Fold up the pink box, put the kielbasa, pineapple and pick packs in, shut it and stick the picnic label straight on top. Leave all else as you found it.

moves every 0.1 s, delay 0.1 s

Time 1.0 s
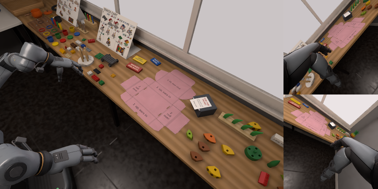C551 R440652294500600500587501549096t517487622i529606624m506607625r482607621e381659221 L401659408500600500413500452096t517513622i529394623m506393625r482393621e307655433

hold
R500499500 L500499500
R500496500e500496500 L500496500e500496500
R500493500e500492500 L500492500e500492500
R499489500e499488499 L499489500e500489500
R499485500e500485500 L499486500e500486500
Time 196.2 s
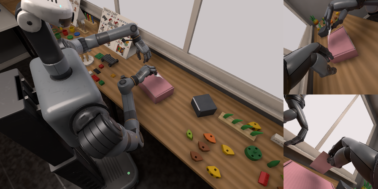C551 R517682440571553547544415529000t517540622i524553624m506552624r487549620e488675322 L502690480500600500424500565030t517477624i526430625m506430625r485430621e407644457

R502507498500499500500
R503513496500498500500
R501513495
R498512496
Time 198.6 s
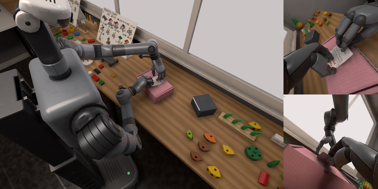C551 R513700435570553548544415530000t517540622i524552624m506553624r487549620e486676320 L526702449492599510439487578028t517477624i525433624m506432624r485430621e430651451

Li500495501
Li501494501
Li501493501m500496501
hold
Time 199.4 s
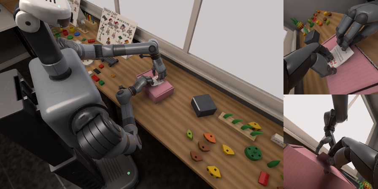C551 R513700435570553548544415530000t517539623i524552624m506553624r487549620e486676320 L526702450492599511439487578029t517477624i525432624m506431624r485430621e431651451

R501496501t500499500i500503500m500502500r500503500 Li501492502
R500496500t500498499i500503500m500503500r500504500 Li501491502
R498496499t500494499i501507500m500507500r499508500
R495495497t500492499i501509500m500509500r499509500 Li501491501
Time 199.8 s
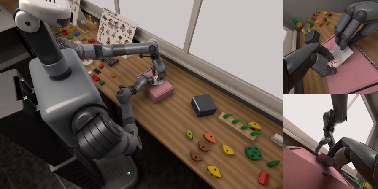C551 R513699435570553548544415530003t517535623i524555624m506555624r487552620e486676319 L526702450492599510439487578030t517477624i525431625m506430624r485430621e431651451

R493493496t500492500r499510501 Li501491501
R490492494t499495500r499507501 Li501491501
R487492493i500502501 L499509501
R486493493 Lm500496502
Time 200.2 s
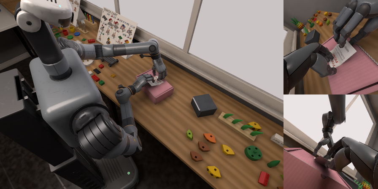C551 R512697434570553548544415530023t517524624i525563624m506563624r486562620e486677318 L527702450492599510440487579031t517477624i526430624m506430624r485430621e431651451

R484493492t500503499
R483493492500499500500t500504499
R485495492t500505499r500501500 L498510503
R491499495t500504499 Lm500498501
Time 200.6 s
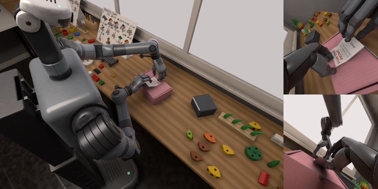C551 R506694431570553548543415530024t517524624i525565625m506564624r486564621e484678314 L527701450493599510439488579033t517477624i526428625m506428625r485430621e431651451

Rt500503499 Li500496501
R502501501 L499510502i500497501
Li500498501m500499501
Rt500501501
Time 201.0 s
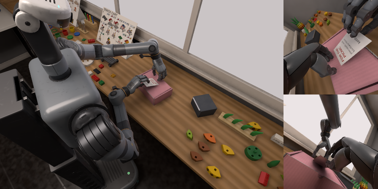C551 R503694429570553548543415530019t517528622i525564625m506564624r486565621e483679313 L527701450493599510439488578033t517477624i526427625m506428625r485430621e431651451

L498508503i500498501
Rt500500501 L498497503i500499501m500499501
R502501502 L498487502m500499500
R504501503t500499500 L496483499i500502499m500501499
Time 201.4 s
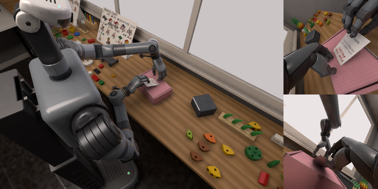C551 R504694429570553548544415530019t517529623i525564625m506564624r486565621e483679313 L526701450492599510439487578034t517477624i526426626m506428626r485430621e431650451

R506501504 L492487495i500503499m500502499
R506501504 L490491494500499500500i500503499
R507503505499500501500t500499500 L491493495
R507505505 L495496497
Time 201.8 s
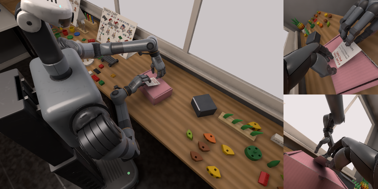C551 R506694431570553548544415530020t517528623i525564625m506564624r486565621e484678314 L524695449492599511439486578032t517477624i526429625m506429625r485430621e427649453

R506506504499500502500
R505507503498501503500
R505507502498501503500
R502504501
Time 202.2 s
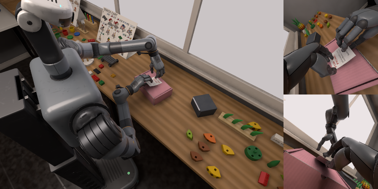C551 R509697433568556547546417532020t517527623i525564625m506564624r486565621e484678316 L522694448491599511438486578031t517477624i526429625m506429625r485430621e426649453

hold
hold
hold
L500510501
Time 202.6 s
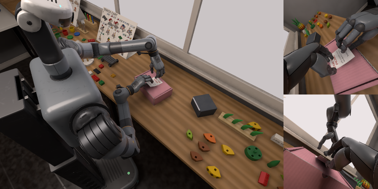C551 R509698433568558546548418532020t517527623i525564625m506564624r486565621e484678316 L522694448491599511438486578031t517477624i526429625m506429625r485430621e426649453

L500518502
Rt501500500 L500519501
L500515501
L500512500
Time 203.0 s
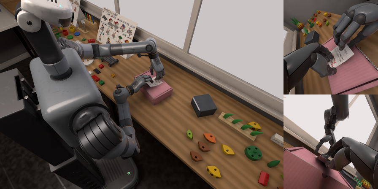C551 R509698433568558546548418532020t517527623i525564625m506564624r486565621e484678316 L522699449491599511438486578031t517477624i526429625m506429625r485430621e426651452

L500509501
L500510502
Rt499501500 L499510502
L497509502i500497501m500497501
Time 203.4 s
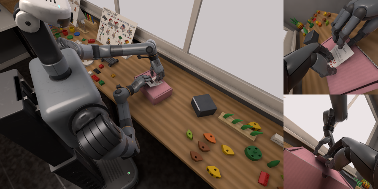C551 R509698433568557546547418532021t518527624i525564625m506564624r486565621e484678316 L523702448492599510438487578029t517477624i525432624m506432624r485430621e427652451

L495509501i500496501
Rt499500500 L494509499i500495501m500496501
R501501501 L492509497
L490510495501500502500i500495502
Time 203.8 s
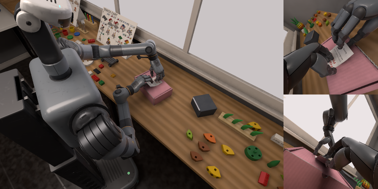C551 R509698433568557546548418532020t517528624i525564625m506564624r486565621e484678316 L523702448493599510438488578029t517477624i525432624m506431624r485430621e425652451

R502500501t499500500 L489510495i501494502m500496502
Rt499500500 L490510496
L492510497i501492502
L493510497
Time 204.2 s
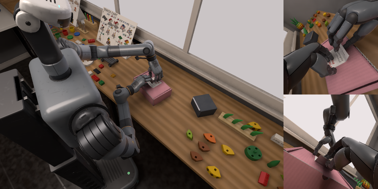C551 R509698433568557546548418532020t517528624i525564625m506564624r486565621e484678316 L520702446493599511438488577029t517477624i525433624m506430624r485430621e422652451

Li501492502
Rt500499500 Li501491502
Rt500499500
Rt500498500 L496511499i501491501
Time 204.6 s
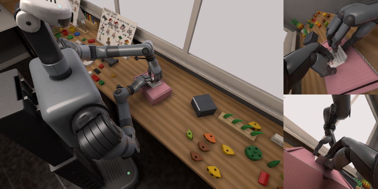C551 R509698433568557546548418532020t517528624i525564625m506564624r486565621e484678316 L519702446493599511438488577030t517477624i525432625m506429625r485430621e421653451

hold
Li501491501
hold
R501501502
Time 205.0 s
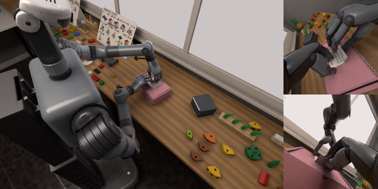C551 R509698433568557546547418532021t517526624i525564625m506564624r486565621e484678316 L519702445493599511438488577031t517477624i526430625m506429625r485430621e421653451

R502501502 Lm500498501
R502501502t500500501
hold
hold
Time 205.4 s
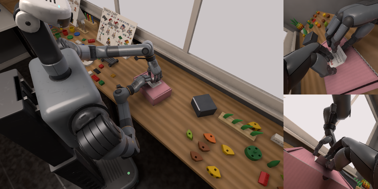C551 R510698433568557546547418532021t516526624i525564625m506564624r486565621e484678317 L519702445493599511438488577031t517477624i526430625m506429625r485430621e421653451

Rt500499500
R500501500
R497501498
R494501496t500499500
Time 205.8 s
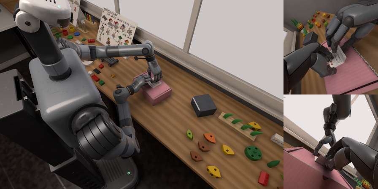C551 R509698433568557546548418532020t516527624i525564625m506564624r486565621e484678317 L519702445493599510438488577031t517477624i526430625m506429625r485430621e421653451

R493500496
R493498496t500502499 Lm500498501
R492497496t500503499
R493497496t499504499 Lm500498501
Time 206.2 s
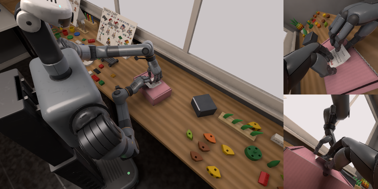C551 R507699431568558546548418532024t517523625i525564625m506564624r486565621e483678315 L519702445493599510438488578031t517477624i526430624m506430624r485430621e421653451

Rt499505499
hold
Rt500503500
hold
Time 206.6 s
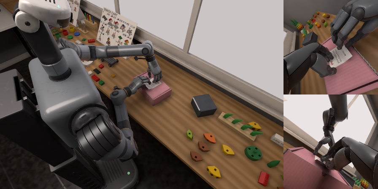C551 R505698430568557546547418532020t516527624i525564625m506564624r486565621e482678314 L518702445493599510438488578031t517477624i526429624m506430625r485430621e421653451

R501501502
R500500498 L500511500
R494496480 L510510495
R490492460499500501500 L518509489
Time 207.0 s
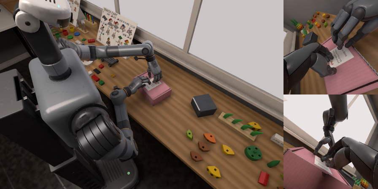C551 R505698430568557546547418532019t516529624i525564625m506564624r486565621e482679314 L518702445493599510438488578031t517477624i526430624m506430625r485430621e421653451

R495489450499500502500 L507508484
R504487449499500502500 L489508480i501488503m500495502
R516486452498499502500e515494450 L477509479
R526485456498500502500e520489453 L472510480i501488502
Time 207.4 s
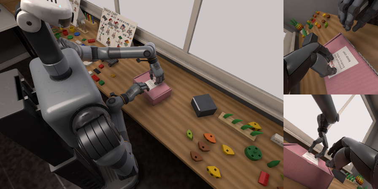C551 R502693410566560546549420534019t516529624i525564625m506564624r486565621e483680294 L521702439493599511438487577029t517477624i525432624m506431624r485430621e423654450

R534485460499500501500 L472511482m500497501
R539486464 L473511486
R542488468 L475511499m500499500
R540489473 L477510512
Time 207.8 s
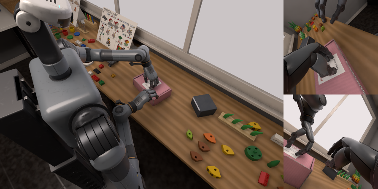C551 R516686391564562545551422536019t516529624i525564625m506564624r486565621e492674273 L511702432494599511438488577034t517477624i526426626m506427626r485430621e412655450

R526493484 L478511521i500499500m500502499
L482511525
L496511526i499509500m500502499
R500501504500500500500 L512510526i499513500m500502500
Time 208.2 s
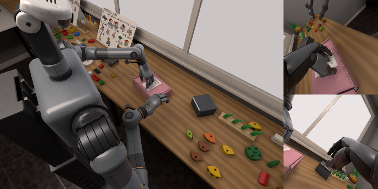C551 R527683383564562546551421535019t516529624i525564625m506564624r486565621e496668264 L505702437494599509438489578041t517477624i527411626m506428625r485430621e405653451

R502501503 L521509525i498516500m500501500
L524509523i498518499
R502502501 L525509521i498519498
R501501501 L521509518i499514498
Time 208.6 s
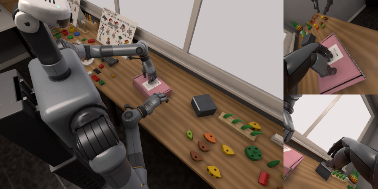C551 R526683384564562546550421535019t516529624i525564625m506564624r486565621e496668265 L511702446493599509439489578033t517477624i526425625m506430625r485430621e414652452

L512508513i499508499
L505504507i500502500
L501492504i500498500m500495502
L498477505500498500500i500496501m500495503
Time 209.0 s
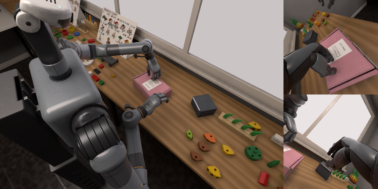C551 R526683383564562546550421535019t516529624i525564625m506564624r486565621e496668265 L517702451492599510438487578024t517477624i525439623m506433623r485430621e421651452

L486467515497492497500i501493501m500498501
L472466526495486495500i501493501
L463471533494484494500m500501499
L460477535495483494500
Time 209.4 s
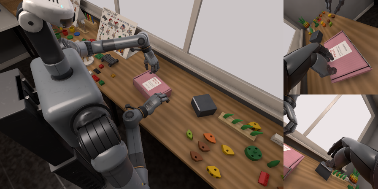C551 R527683384564562546551421535019t516529624i525564625m506564624r486565621e496668265 L514692455494600507432491573029t517477624i525434624m506428625r485430621e412648455

L460482536497483497500
L460484535499483499500
L458488535500486500500
L459492532500490501500
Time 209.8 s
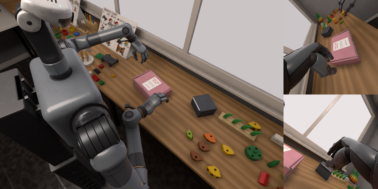C551 R527683384564562546551421536019t516529624i525564625m506564624r486565621e496668265 L495682473501600500414500550030t517477624i526430624m506429624r485430621e392643455

L475496520500494501500
hold
hold
L501500499
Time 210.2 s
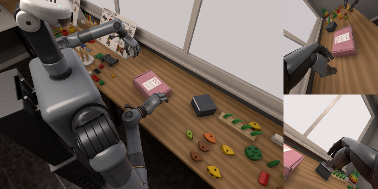C551 R526683384564562546550421536019t516529624i525564625m506564624r486565621e496668265 L483679482500600500409500541030t517477624i526430624m506429624r485430621e384640453

hold
L499500500
hold
hold
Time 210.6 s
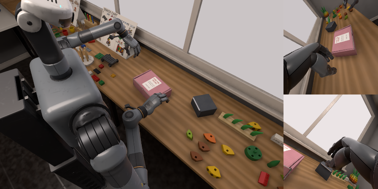C551 R527683384564562546551421535019t516529624i525564625m506564624r486565621e496668264 L483679481500600500409500541030t517477624i526430624m506429624r485430621e384640453

R499500499
R499500499
hold
hold
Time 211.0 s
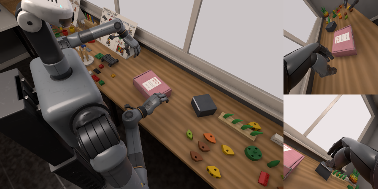C551 R526683384564562546551421536019t516529624i525564625m506564624r486565621e496668264 L484680481500600500409500541030t517477624i526430624m506429624r485430621e384640453

hold
hold
hold
hold
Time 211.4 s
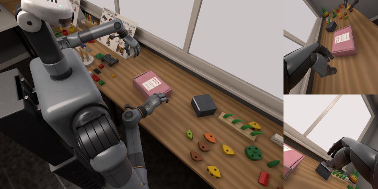C551 R526683384564562546551421536019t516529624i525564625m506564624r486565621e496668264 L483679482500600500409500541030t517477624i526430624m506429624r485430621e384640453

hold
hold
hold
hold
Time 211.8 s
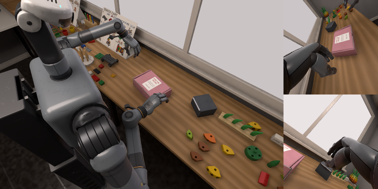C551 R526683384564562546551421536019t516529624i525564625m506564624r486565621e496668264 L483679481500600500409500541030t517477624i526430624m506429624r485430621e384640453

done
